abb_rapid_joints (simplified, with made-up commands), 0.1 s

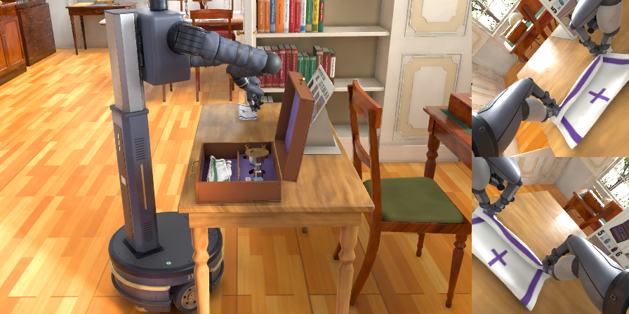R joints 70 16 -103 99 32 -88 111, 503 -13 46, 1 0 -100, 96 -29 1, 0, tips 15 38 125, 24 49 125, 7 49 126, -10 43 56, -22 42 51. L joints 44 34 -52 83 64 -57 -19, 592 138 48, 0 0 -100, -63 78 0, 0, tips 16 -38 126, 23 -45 124, 8 -50 127, -10 -43 56, -22 -42 51. Torso joints 698. Base. Camera -794 -1852 742, 50 78 -39, 84 -55 -2
T_ROB_R: MoveAbsJ [70.4,15.7,-103.4,99.4,31.6,-87.5,111.3], v10, fine, tool0;
T_ROB_R: g_MoveTo 0.0;
T_ROB_R: Set_thumb [15.3,37.7,125.5];
T_ROB_R: Set_index [23.7,48.9,125.3];
T_ROB_R: Set_middle [7.3,48.6,126.2];
T_ROB_R: Set_ring [-9.7,43.2,55.7];
T_ROB_R: Set_little [-21.8,41.8,50.6];
T_ROB_L: MoveAbsJ [43.9,33.5,-51.5,82.7,63.6,-57.1,-19.1], v10, fine, tool0;
T_ROB_L: g_MoveTo 0.0;
T_ROB_L: Set_thumb [15.7,-38.4,125.8];
T_ROB_L: Set_index [23.2,-45.3,123.9];
T_ROB_L: Set_middle [7.7,-50.4,127.0];
T_ROB_L: Set_ring [-9.9,-42.8,55.9];
T_ROB_L: Set_little [-21.7,-41.7,51.0];
Set_torso [697.8];
Set_base [0.0,0.0,0.0];

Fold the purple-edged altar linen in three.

T_ROB_R: MoveAbsJ [70.0,15.2,-103.4,100.0,31.4,-88.6,111.9], v50, fine, tool0;
T_ROB_R: g_MoveTo 0.5;
T_ROB_R: Set_thumb [15.8,52.5,120.7];
T_ROB_R: Set_index [22.1,43.7,123.5];
T_ROB_R: Set_middle [5.8,41.3,122.5];
T_ROB_R: Set_ring [-9.8,43.5,55.6];
T_ROB_R: Set_little [-21.2,41.0,51.5];
T_ROB_L: MoveAbsJ [43.0,34.7,-51.3,84.2,63.6,-57.0,-18.7], v60, fine, tool0;
T_ROB_L: Set_thumb [15.7,-54.2,120.7];
T_ROB_L: Set_index [22.5,-42.8,123.1];
T_ROB_L: Set_middle [5.8,-41.3,122.4];
T_ROB_L: Set_ring [-10.0,-43.0,55.7];
T_ROB_L: Set_little [-21.1,-41.0,51.2];
